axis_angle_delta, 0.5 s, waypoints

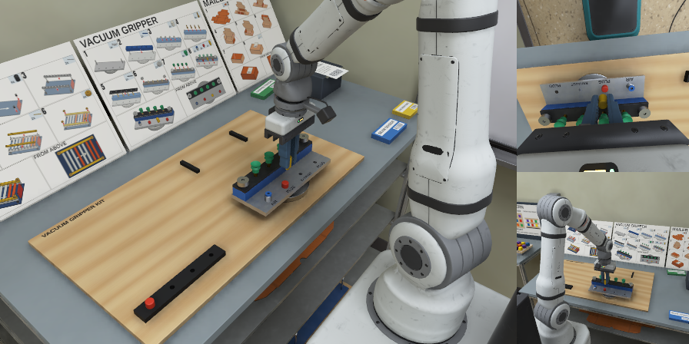R 416 -112 114, 0 0 -100, 0 100 0, 14. Base. Camera -35 549 680, 50 -62 -60, -78 -63 1

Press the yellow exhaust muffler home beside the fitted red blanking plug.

position: 0.2 -5.5 -3.9; gripper: 0.0
base: 0.0 0.0 0.0
